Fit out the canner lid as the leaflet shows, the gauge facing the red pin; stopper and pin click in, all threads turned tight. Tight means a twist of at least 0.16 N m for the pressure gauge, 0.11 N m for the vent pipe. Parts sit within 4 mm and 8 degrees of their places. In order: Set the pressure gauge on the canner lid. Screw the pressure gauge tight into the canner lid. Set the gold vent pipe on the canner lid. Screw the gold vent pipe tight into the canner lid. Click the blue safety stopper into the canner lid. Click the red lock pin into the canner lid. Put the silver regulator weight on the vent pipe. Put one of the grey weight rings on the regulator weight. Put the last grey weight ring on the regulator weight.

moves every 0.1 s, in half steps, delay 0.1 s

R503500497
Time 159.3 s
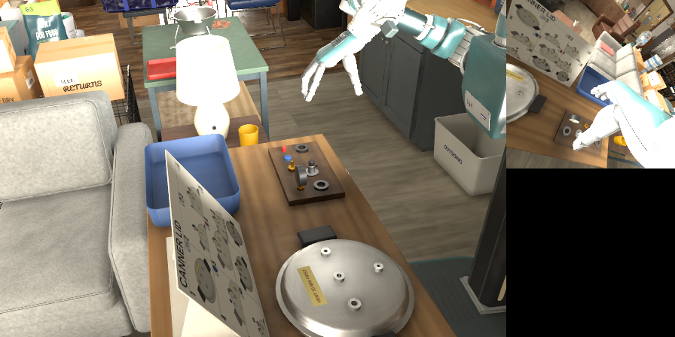C534 R534622496500600501400500492096t515488623i521606624m504606625r487607622l472604602e565592579

B500504503
B499514512
B498529524
R504500490 B497544536
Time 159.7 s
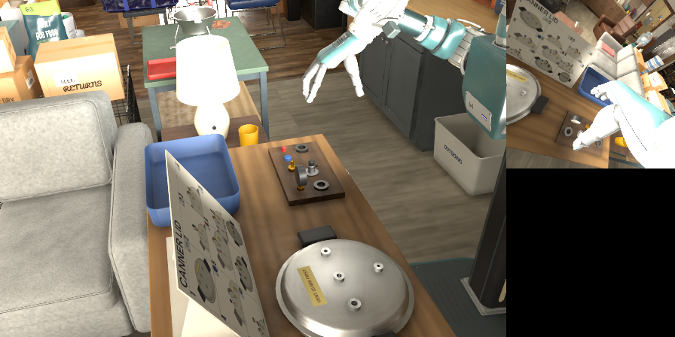C534 R535622492500600500401500490096t515488623i521606624m504606625r487607622l472604602e564592576

B496555545
B495561550
B494562551
B495558548
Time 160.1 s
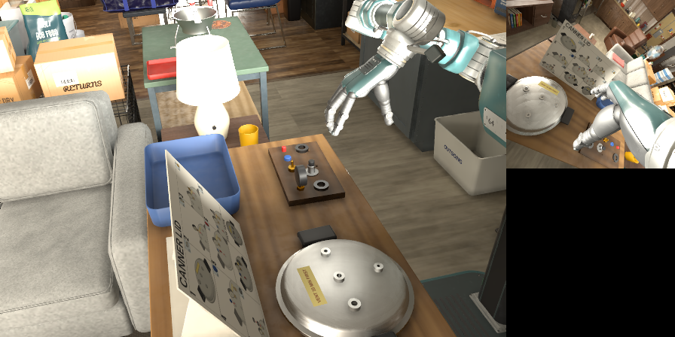C534 R545622453500600501403501477096t515488623i521606624m504606625r487607622l472604602e563592545

B496551542
B497540533
B498526522
B499511510
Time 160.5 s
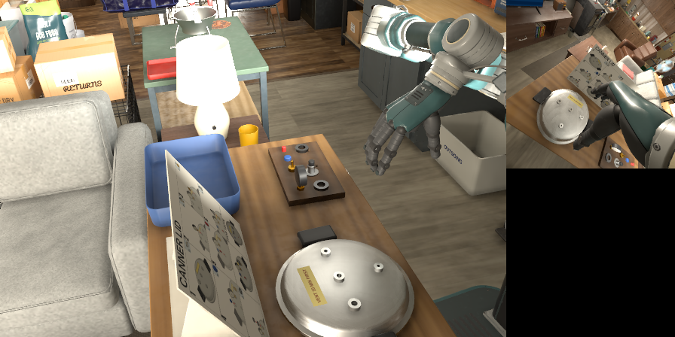C534 R558622421500600501406500467096t515488623i521606624m504606625r487607622l472604602e566592513

hold
hold
hold
hold
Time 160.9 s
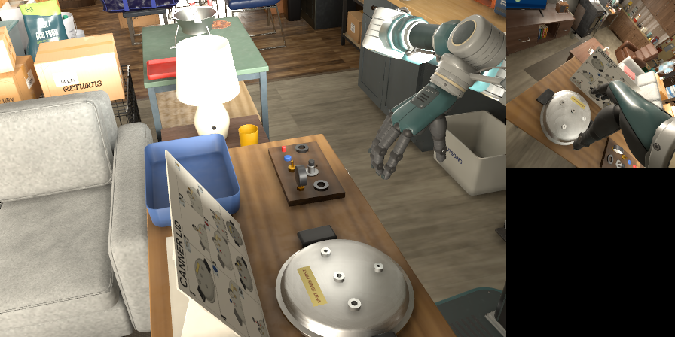C534 R559622421500600501406500466096t515488623i521606624m504606625r487607622l472604602e567592509

hold
hold
hold
hold
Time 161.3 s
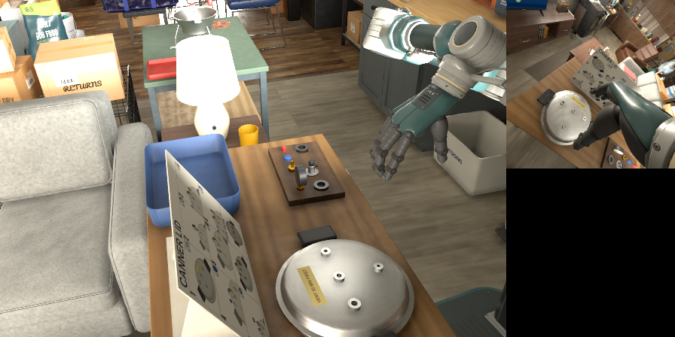C534 R559622420500600501406500466096t515488623i521606624m504606625r487607622l472604602e567592508

hold
Rr500499500
Ri501500500m501500500r500480501l501492504
Ri502500500m502500500r501448487l503463506
Ri502500500r502437457l507439486
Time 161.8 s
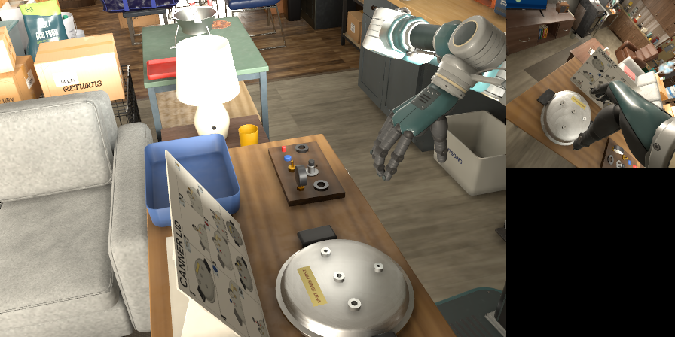C534 R559622420500600501406500466096t515488623i522605624m505606625r488582621l473591608e567592508

Rr502458447l506447460
Rr502486461l505473456
Rr501499487l501496474
Rr500500498l500500491
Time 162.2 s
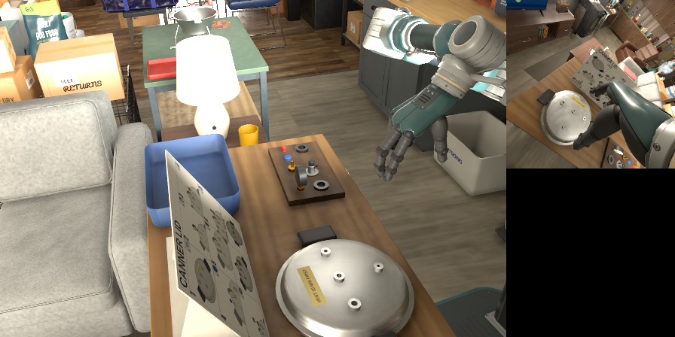C534 R559622420500600501406500466096t515488623i523606624m506606625r490540569l479538565e567592508

Rr500500498
R504502498499500499500l500500498
R507504495495500493500r500500498l500500498
R511510494491502486500r500500498e496506510
R515514492485504481500l500500498e495506517
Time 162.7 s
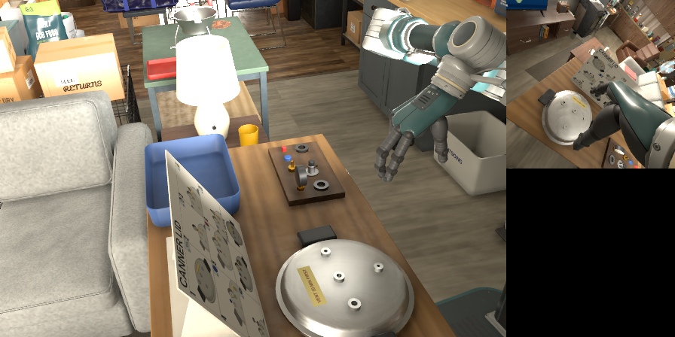C534 R560622420502600500406502466096t515488623i523606624m506606625r490540567l479539562e567593509

R519518490479508473500e493508523
R528520487474510463500e490516529
R532518486469512453500e489520536
R537514485463518445500e488522543
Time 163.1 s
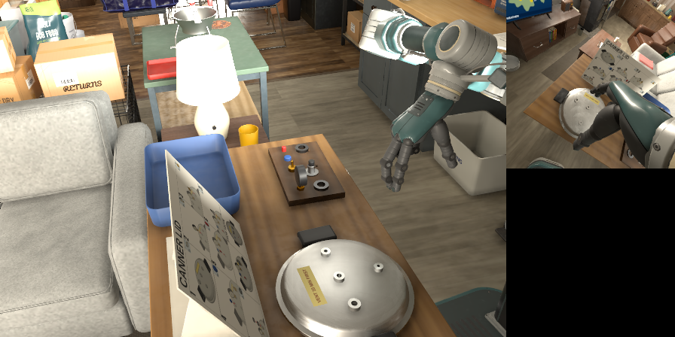C534 R565626417523596483406518470096t515488623i523606624m506606625r490540566l478539560e565596515

R540504485461524436500e488524549
R540494485458530427500e489528552
R537482485456534417500e490532556
R529466489455540406500e492534563
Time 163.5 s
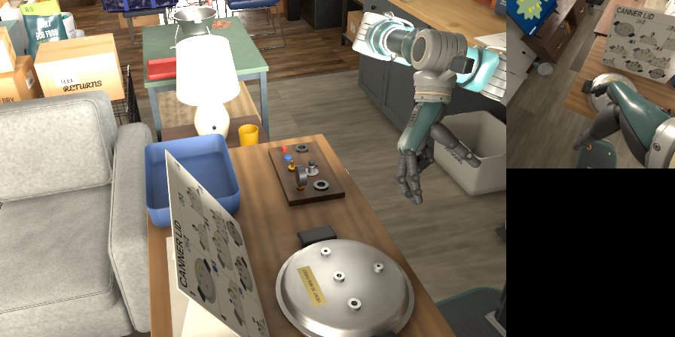C534 R572626414552574457415546476096t515488623i523606624m506606625r490540566l478539560e563599522

R515450495456548396500e496536567
R494438500459554387500e499538569
R469432510458558379500e502542572
R440428522461560370500e507542576
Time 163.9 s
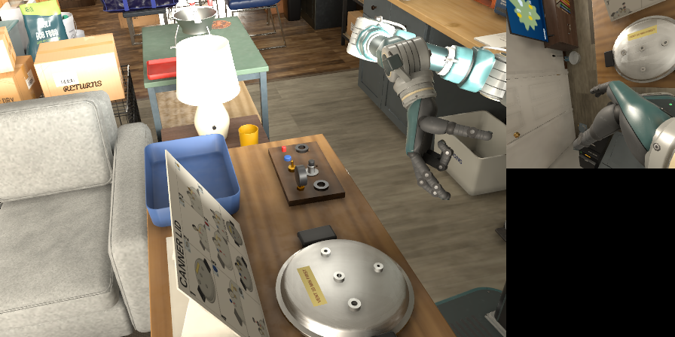C534 R576615411563513424455587478096t515488623i523606624m506606625r490540566l478539560e562605535

R411436536462562363500e511544577
R385450553463564359500e517544577
R364472571463564356500e521544575
R349502590461566352500e527542575
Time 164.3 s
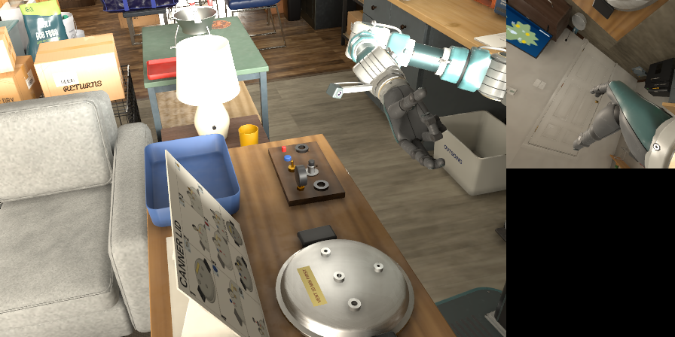C534 R557600417507454411528586458096t515488623i523606624m506606625r490540566l478539560e564613550

R341536608460566353500
R349568626458568355500
R364600639456568358500
R390624649456572364500
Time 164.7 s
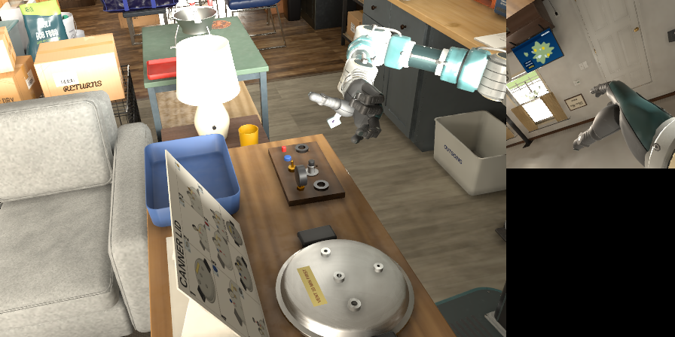C534 R523606438426471439557520420096t515488623i523606624m506606625r490540566l478539560e570620564

R419644653456572369500
R451648650459574378500
R479642637460574389500
R499622615462572401500e530504530
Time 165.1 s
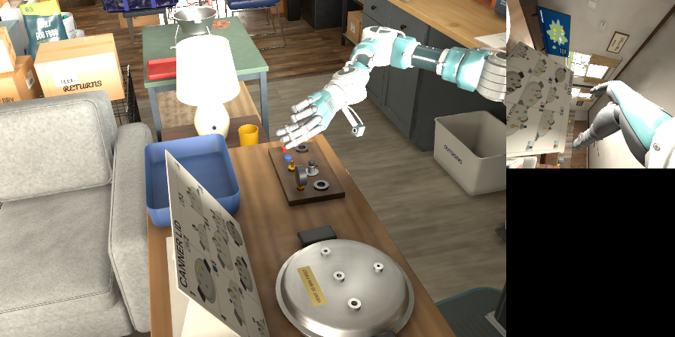C534 R503640474414550486491460409096t515488623i523606624m506606625r490540566l478539560e581627579

R513600593466570413500e519496520
R524580578469566424500e513496512
R533570565475562432500e509498508
R537560558480556442500e510494509
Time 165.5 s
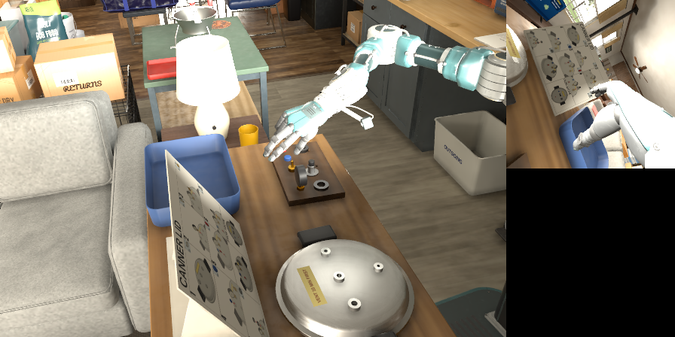C534 R507662493455589502430466437096t515488623i523606624m506606625r490540566l478539560e584626582

R539548549483550450500
R539538540489544458500
R536530532491536465500
R530522524494528473500
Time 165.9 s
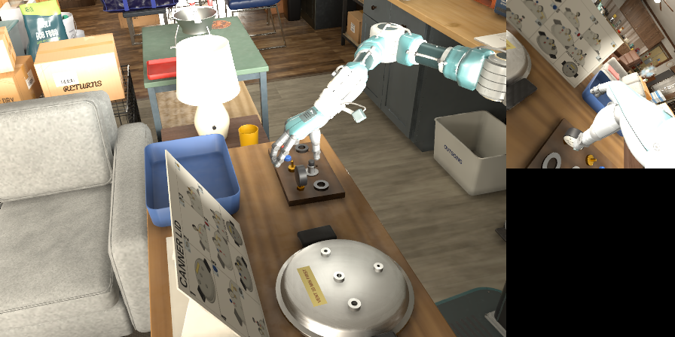C534 R515671503485599502407486465096t515488623i523606624m506606625r490540566l478539560e585626583

R524516519496520480500
R516508509499512489500
R507502504
R503498500501502499500
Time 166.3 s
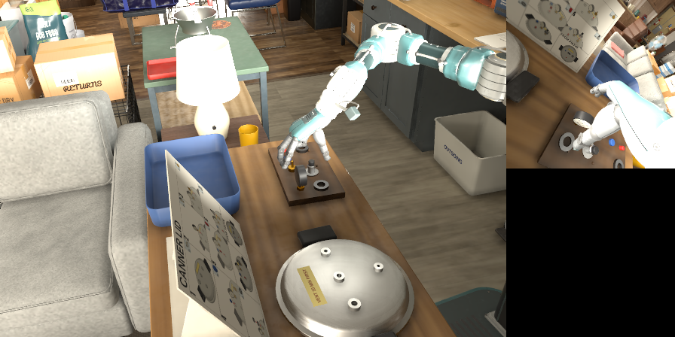C534 R520675507500600500402500481096t515488623i523606624m506606625r490540566l478539560e586626584

R501498499
hold
hold
hold
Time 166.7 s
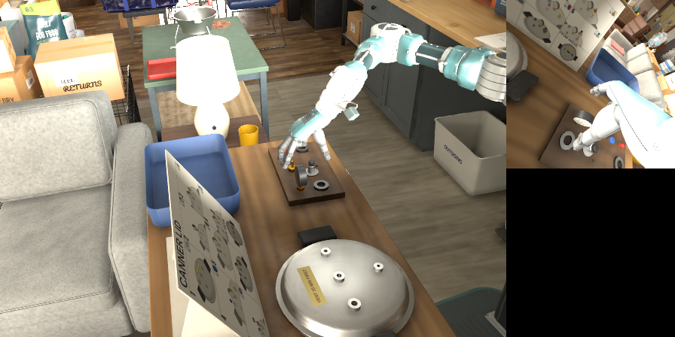C534 R520675507500600500402500481096t515488623i523606624m506606625r490540566l478539560e586626584

hold
R504498498
R505498497
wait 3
R497506506t500504501i500493501m500496500
R495516514t500505501i500492501m500495500
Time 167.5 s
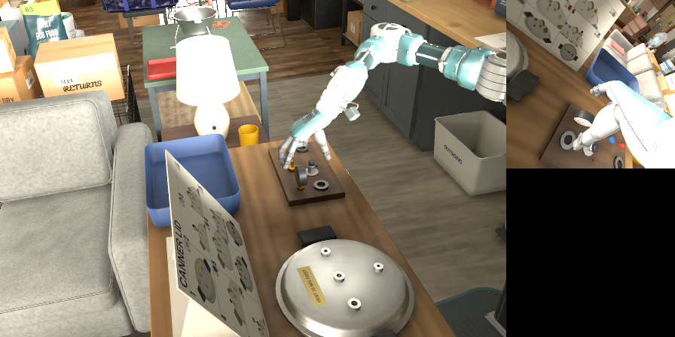C534 R520675507500600500402500481096t515488623i523605624m506606625r490540566l478539560e586626584

R490532523i501493501m500495500
R487544526t500507500i501495500m500495500
R491550519t500506500i500495500m500495500
R496550510t500506500i500496500m500495500
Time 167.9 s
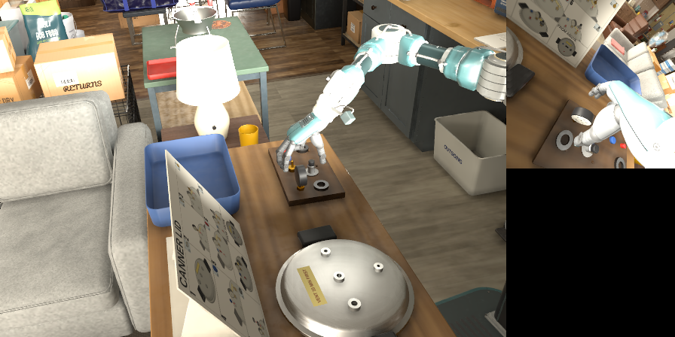C534 R518680510500600500402500481089t515494624i524596626m506600625r490540566l478539560e587628585

R501538501t500506500i500496500m500495500
R501524499t500507500i500495500m500495500e497500500
R501510499t500506500m501495500
Rt500506500i500495500m501495500
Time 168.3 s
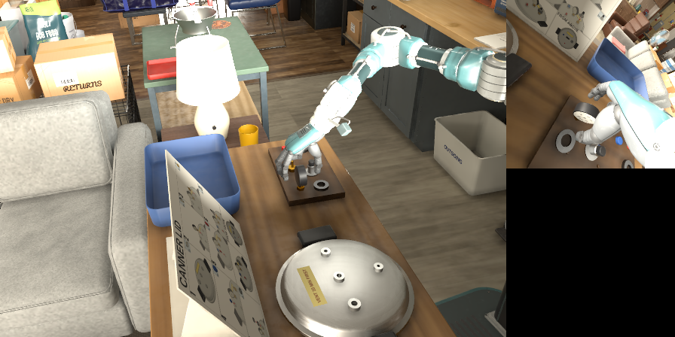C534 R517689512500600500402500481073t515504624i524589625m506593625r490540566l478539560e588629585

Rt500506500i500495500m500495500
Rt500505500i500495500m500495500
Rt500505500i500495500m500495500
Rt500505500i500495500m500495500
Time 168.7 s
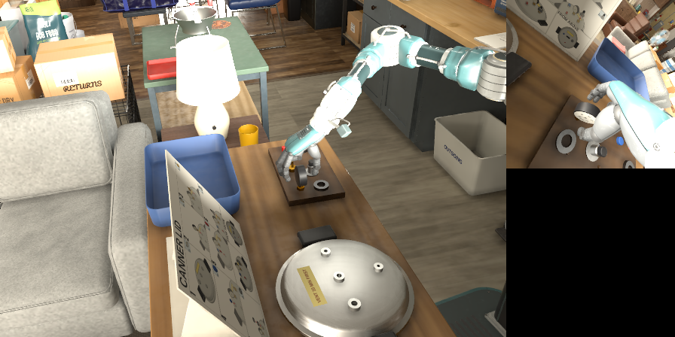C534 R517689512500600500402500481060t515510624i524584625m506587625r490540566l478539560e588629585

Ri500495500m500495500
Rt500504500i500495500m500495500
Rt500504500i500495500m500495500
Rt500504500i500495500m500495500
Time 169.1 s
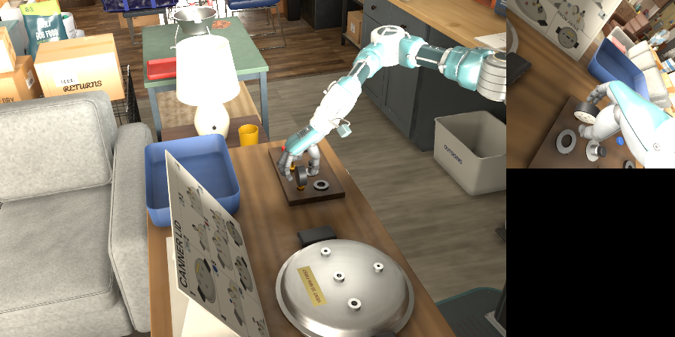C534 R517689512500600500402500481049t515515624i524577625m506581625r490540566l478539560e588629585

Rt500504500i500495500m500495500
Rt500503500i500495500m500495500
Rt500503500i500495500m500495500
Rt500503500i500495500m500495500
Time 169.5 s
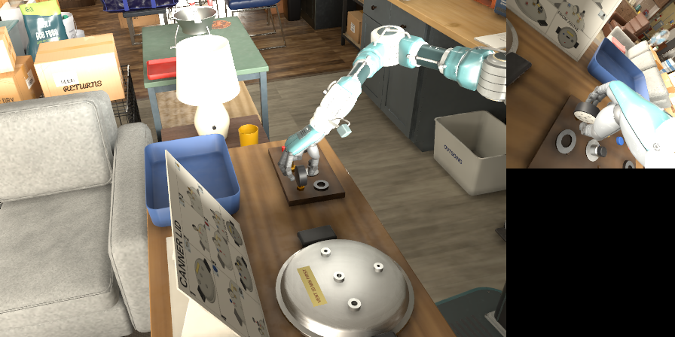C534 R517689512500600500402500481038t515519624i524571626m506574625r490540566l478539560e588629585

Rt500504500i500495500m500495500
Rt500504500i500494500m500495500
Rt500504500i500494500m500495500
Rt500504500i500494500m500495500
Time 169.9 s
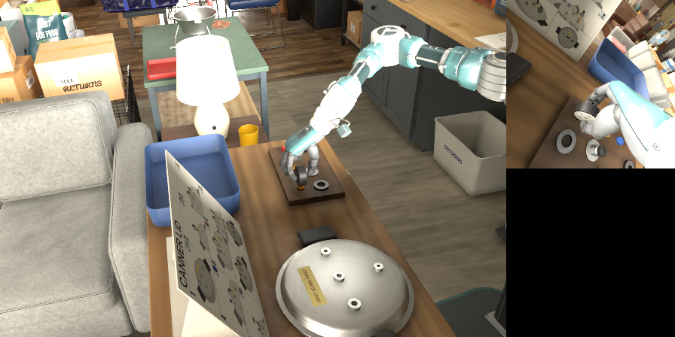C534 R517689512500600500402500481029t515523624i524565626m506569625r490540566l478539560e588629585

Rt500504500i500494500m500495500
Rt500504500i500494500m500495500
Rt499500500i500499499m500495500
Rm500497500
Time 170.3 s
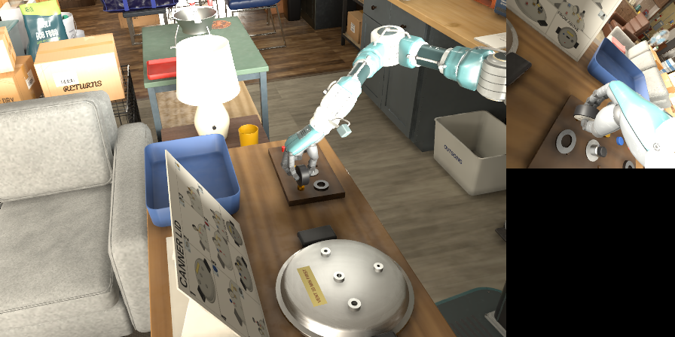C534 R517689512500600500402500481020t515526625i524559626m506562626r490540566l478539560e588629585

R503500500500502500500t500508498i499495498m500498498l500501499
Rt501515496i499492498m500496497r500500497l501500497
Rt502520495i498489498m499494497l501501497
Rt502518495i498490497m499493497r500500497
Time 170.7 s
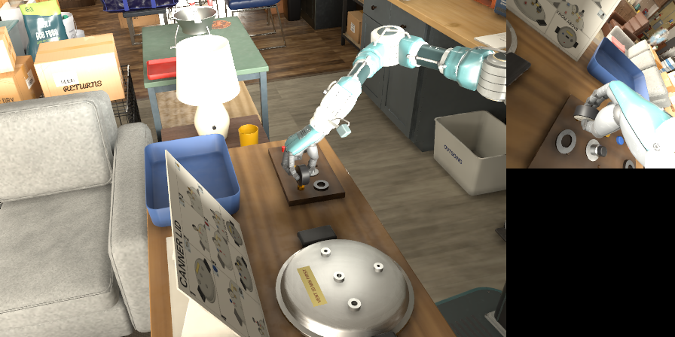C534 R517689512500600500402500482018t515527624i524559625m507562625r490540564l479539558e588629585

Ri498489496r500500497l501501497
R504490498r500500497
R504476498r500500497l500500498
R505452488r500500497l500500498
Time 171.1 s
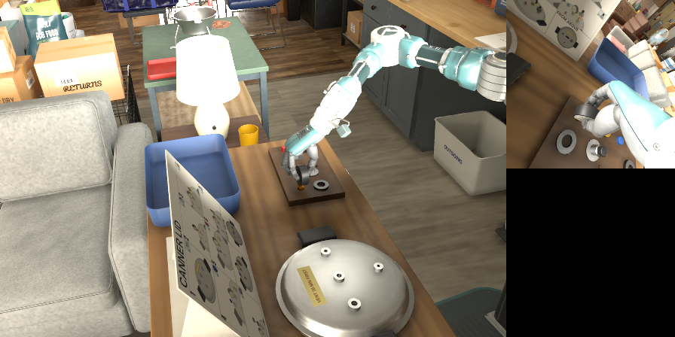C534 R517688512500600500402500482017t515528624i525558626m506562625r490540561l479540555e588629585

R506430473
R510424447500498500500t503517495r500501498l500501498
R513436420
R516458401e446476443
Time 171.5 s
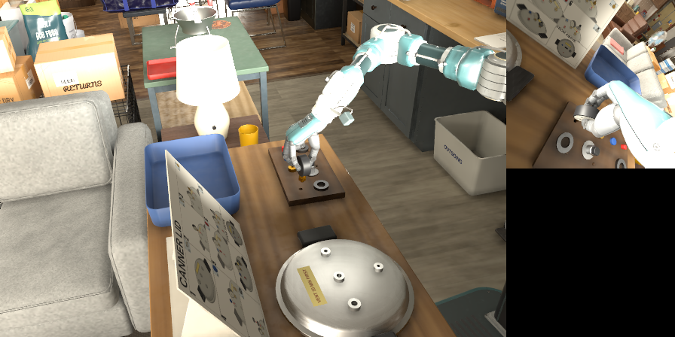C534 R518676505500600500402500481017t515528624i525558626m506562625r490540558l479540553e583626581

R517476391r499501499l500501499
R518486390
R518494390500498500500
R518496390i497489496r500501499l500500499
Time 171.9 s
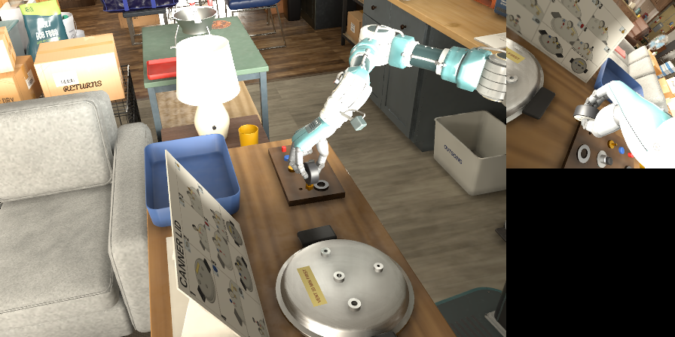C534 R521671484500600500402501481017t515528624i525558626m506561625r490541557l478542552e571622566

R518498390e453492415
R520498388e457490407
R520500388499498501500m500494498r500502499e462494404
R520500391e469494405
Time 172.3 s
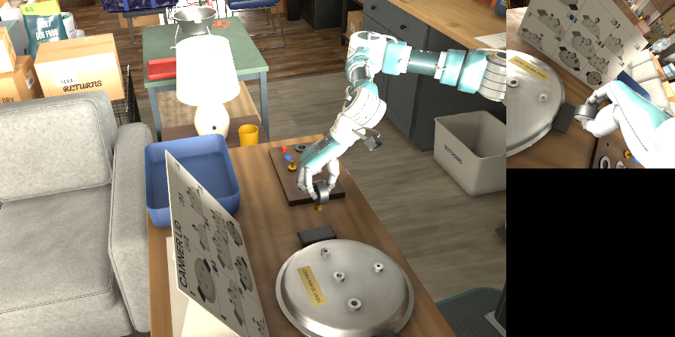C534 R525671462500600500402500480017t515528624i524559626m506561625r490542556l478542551e562621547

R518498393
R518498393
R518500390500498500500
R519506398
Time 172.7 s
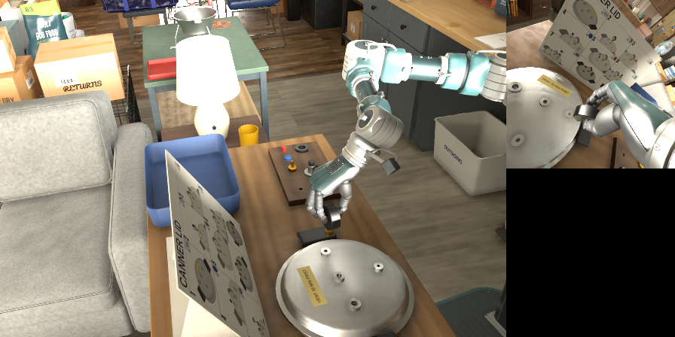C534 R528671441500600500402500480017t515528624i524559626m506561625r490543555l478542551e559621527

R517508413e498500415
R512512436
R506514460
R505512480
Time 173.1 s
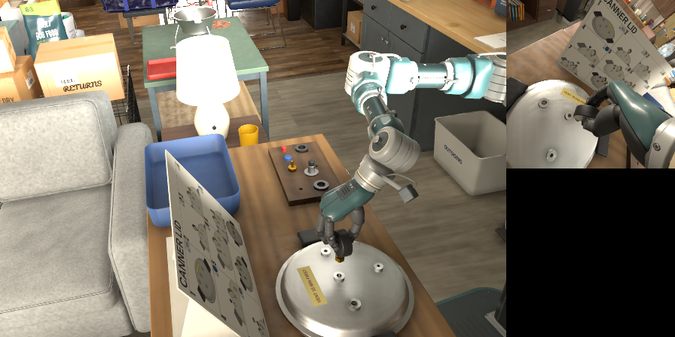C534 R531674425500600500402500479017t515528624i524559626m506561625r490543555l478542551e559621514

hold
hold
hold
R501502499500502500500
R501506499501506499500
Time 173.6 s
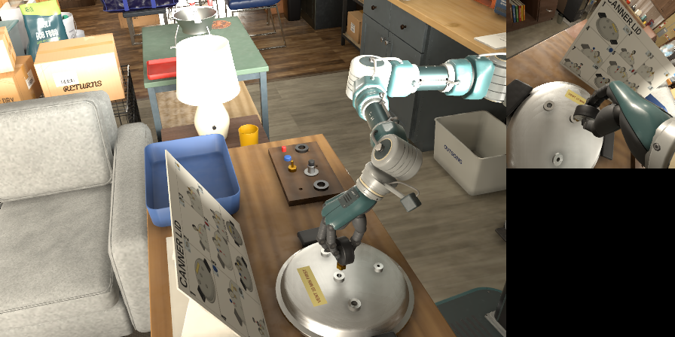C534 R531675423500600500402500479017t515528624i524559626m506561625r490543555l478542551e559622513

R499510499501510499500
R499510499500510497500t503517495i498488495
R497512500500510497500
R499510499501510496500
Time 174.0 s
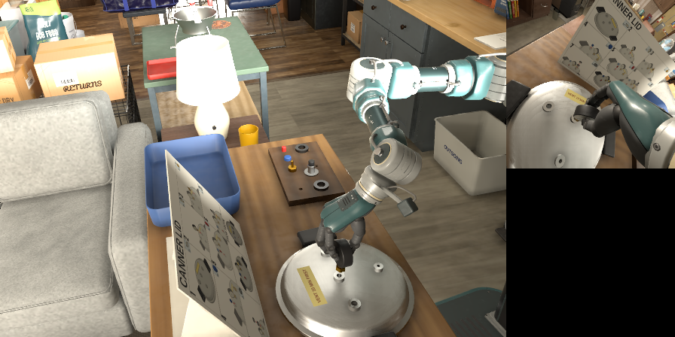C534 R530677423502600500401502485017t515528624i524558626m506561625r490543555l478542551e559623511

R500510497
R501510499501504499500
R503512500
R503512500
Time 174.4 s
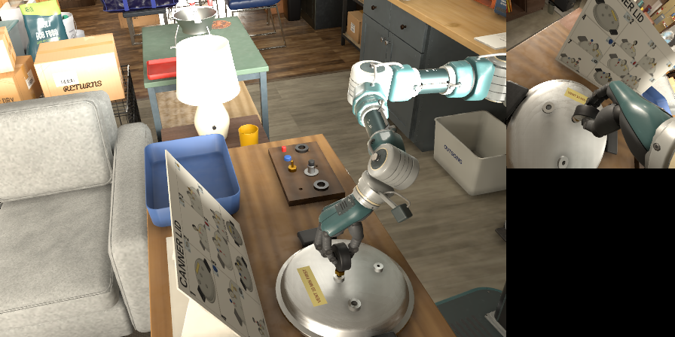C534 R530679423504600501401504489017t515528624i524558625m506561625r490543555l478542551e559624510

R501510499
R501508499
R504506498
hold
